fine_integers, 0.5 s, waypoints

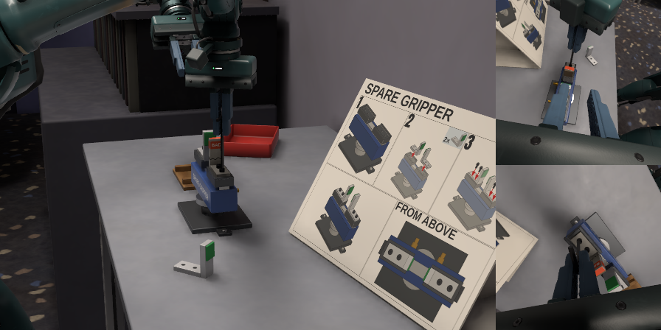R 452 9 192, 1 0 -100, -89 46 0, 5. L 435 173 264, 0 -81 -58, -100 0 0, 26. Base. Camera 144 -1207 541, 27 91 -31, 96 -28 0
45232,875,19180,-16281,26802,-26,460,43506,17330,26391,16429,-16552,8523,2575,0,0,0

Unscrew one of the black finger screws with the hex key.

45387,807,19187,-28085,14028,-85,0,43478,17231,26447,16429,-16554,8521,2575,-1,-1,-2
